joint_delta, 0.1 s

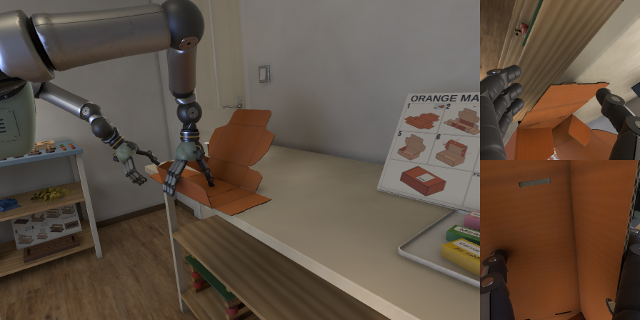R joints 102 12 -120 94 -63 16 -10, 496 -48 25, -10 0 -99, -99 -1 10, 126, tips 0 -76 145, 23 74 147, 0 74 147, -23 74 146. L joints 94 80 -126 134 -25 -33 -36, 460 266 21, 56 -24 -80, 78 46 41, 91, tips 0 55 145, 23 -54 147, 0 -54 147, -23 -54 146. Torso joints 702. Base. Camera 127 -892 326, 54 81 -24, 82 -57 -7

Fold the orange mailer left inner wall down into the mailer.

R493495496484499515490490t500505502i500500500m500500500r500500500 L353526540480686489384501t500500500i500500500m500500500r500500500 B500500500
